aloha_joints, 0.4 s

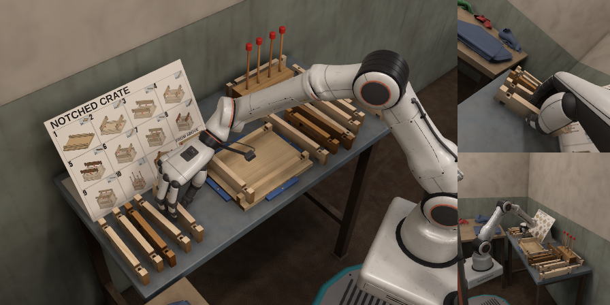R joints -6 33 96 57 60 -131, 678 260 838, 11 30 -95, 31 89 32, 11, tips 21 50 176, 34 82 178, 9 81 177, -14 57 89, -30 56 80. Torso joints 401. Base. Camera 133 920 1925, 35 -60 -72, -87 -50 0
[-0.098, 0.570, 1.669, 0.995, 1.049, -2.282, 0.08, 0.021, 0.050, 0.176, 0.034, 0.082, 0.178, 0.009, 0.081, 0.177, -0.014, 0.057, 0.089, -0.030, 0.056, 0.080, 0.401, 0.000, 0.000, 0.000]

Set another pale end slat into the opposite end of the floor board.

[-0.085, 0.510, 1.667, 0.933, 1.085, -2.223, 0.00, 0.024, 0.075, 0.167, 0.031, 0.070, 0.174, 0.008, 0.069, 0.172, -0.014, 0.058, 0.084, -0.030, 0.058, 0.076, 0.401, 0.000, 0.000, 0.000]
